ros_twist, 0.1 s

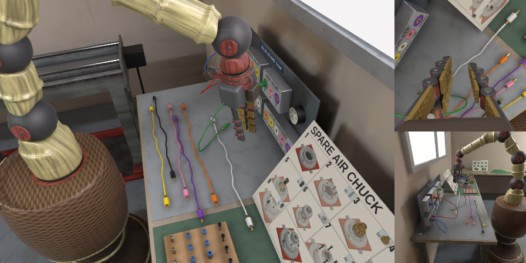R 562 -300 983, 15 3 -99, -85 -51 -14, 27. Base. Camera 255 -801 1506, 24 71 -66, 91 -40 -9

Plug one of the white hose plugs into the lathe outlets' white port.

twist: {linear: {x: -0.112, y: -0.149, z: -0.085}, angular: {x: 0.02, y: -0.05, z: -0.73}}
gripper: {position: 0.027}
cmd_vel: {linear: {x: 0.000, y: 0.000}, angular: {z: 0.00}}
